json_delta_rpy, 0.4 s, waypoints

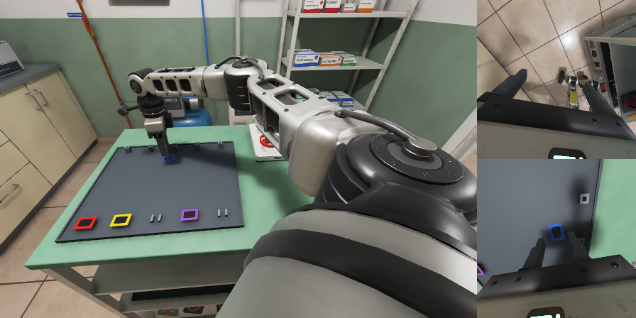R 577 -343 914, 0 0 -100, 76 -65 0, 46. L 420 358 1068, 0 0 -100, 0 -100 0, 110. Base. Head -55 40. Camera 89 -70 1285, 44 -63 -64, -82 -57 0

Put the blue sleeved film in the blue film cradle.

{"right": {"position": {"x": -1.9, "y": -0.8, "z": -37.3}, "rotation": {"roll": 0.2, "pitch": 0.2, "yaw": 0.3}}, "left": {"position": {"x": -0.2, "y": 0.1, "z": 0.2}}}
